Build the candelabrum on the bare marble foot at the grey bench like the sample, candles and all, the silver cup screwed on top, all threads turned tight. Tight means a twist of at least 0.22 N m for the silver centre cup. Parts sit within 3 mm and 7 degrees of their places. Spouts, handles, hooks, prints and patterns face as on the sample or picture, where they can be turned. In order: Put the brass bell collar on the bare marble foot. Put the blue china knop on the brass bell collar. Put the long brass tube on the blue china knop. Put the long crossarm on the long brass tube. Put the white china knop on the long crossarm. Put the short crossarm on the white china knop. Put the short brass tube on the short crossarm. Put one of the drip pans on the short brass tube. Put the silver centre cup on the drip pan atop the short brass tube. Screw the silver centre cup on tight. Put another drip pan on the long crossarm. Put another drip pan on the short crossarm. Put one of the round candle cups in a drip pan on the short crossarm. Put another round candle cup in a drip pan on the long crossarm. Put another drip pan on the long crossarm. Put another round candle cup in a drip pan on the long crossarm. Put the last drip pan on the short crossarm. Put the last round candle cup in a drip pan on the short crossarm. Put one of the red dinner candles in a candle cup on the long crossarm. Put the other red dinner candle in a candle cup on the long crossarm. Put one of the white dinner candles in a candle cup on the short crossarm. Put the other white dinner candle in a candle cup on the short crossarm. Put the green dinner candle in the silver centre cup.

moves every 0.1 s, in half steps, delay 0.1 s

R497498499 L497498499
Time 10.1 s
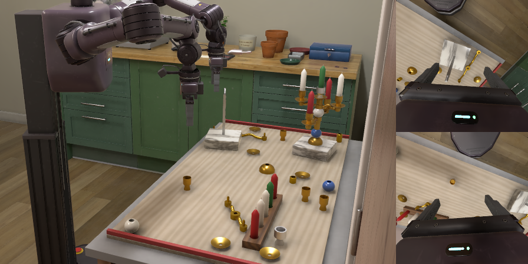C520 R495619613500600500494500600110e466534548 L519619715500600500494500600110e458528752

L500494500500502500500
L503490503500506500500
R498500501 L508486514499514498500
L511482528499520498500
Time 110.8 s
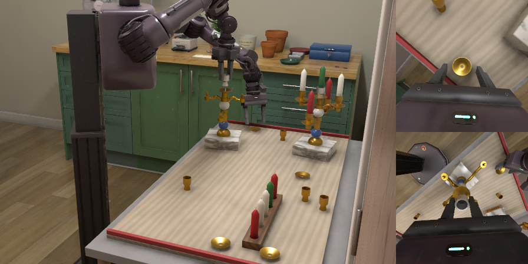C520 R529608707500600500579500562033e513519635 L567669748508596475405500469070e495561763

hold
hold
hold
R497504497
R497510497
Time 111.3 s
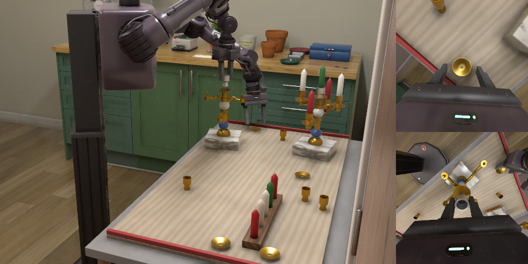C520 R530608706500600500579500562033e514519634 L567669748508596475405500469070e495561763

R497516497
R499518496 L497498497
R497514497
R497510499
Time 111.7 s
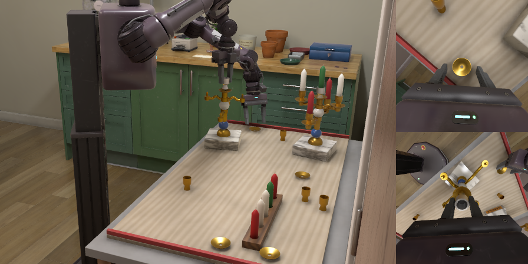C520 R529613706500600500579500562033e515521635 L567669748508596475405500469070e495561763

hold
L497498499
hold
R499500498
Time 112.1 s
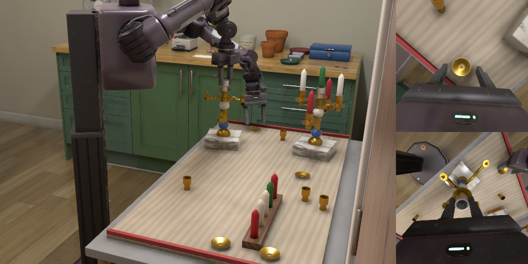C520 R529613706500600500579500562033e515521635 L567669748509596475405500469070e495561763

R499500498500508500500
R499500498500544500500
R499500498500586500500
R499500498500604500500e507516502
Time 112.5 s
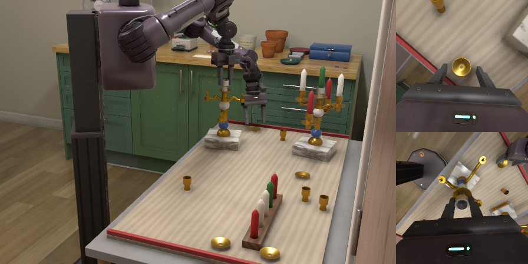C520 R529613706500600500594500533033e516524635 L567669748508596475405500469070e495561763

R499500498500608500500e503508503
R499500498500608500500e501506504
R499500498500608500500e499500503
R499500498500608500500e500504504
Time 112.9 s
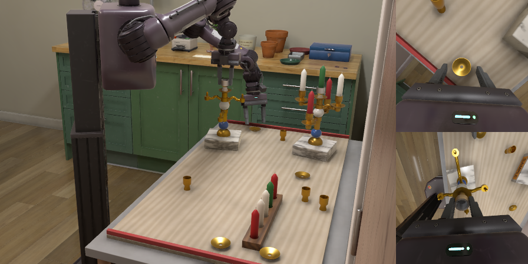C520 R529613706500600500589500454033e516524634 L567669748508596475405500469070e495561763

R499500498500608500500e501506504
R497500499500608500500e498500505
R497500499500608500500e500504504
R497500499500608500500e500506504
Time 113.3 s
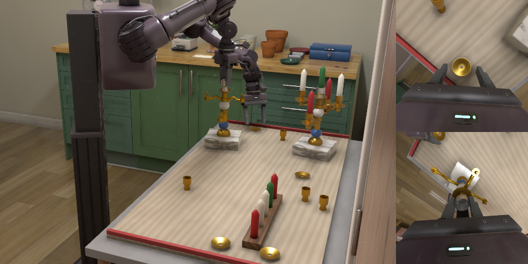C520 R529613706500600500527500404033e517524634 L567669748508596475405500469070e495561763

R497500499500608500500e498500505
R497500499500608500500e500504504
R497500499500608500500e500506506
R497500499500608500500e498504507
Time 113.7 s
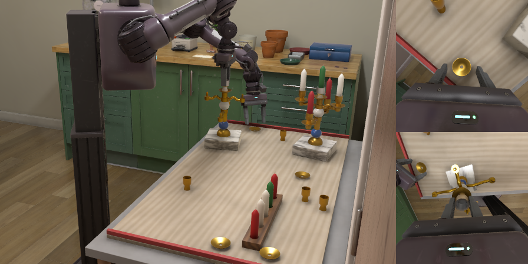C520 R529613706500600500448500415033e517524634 L567669748508596475405500469070e495561763

R497500499500608500500e499504509
R497500499500608500500e499504509
R498500501500608500500e498502507
R498500501500608500500e498504507
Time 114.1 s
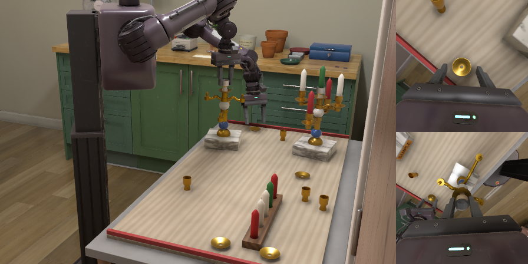C520 R529613706500600500402500480033e517524634 L567669748508596475405500469070e495561763

R500500500500608500500e498504507
R500500500500608500500e499502503
R500500500500608500500e501508504
R500500500500608500500
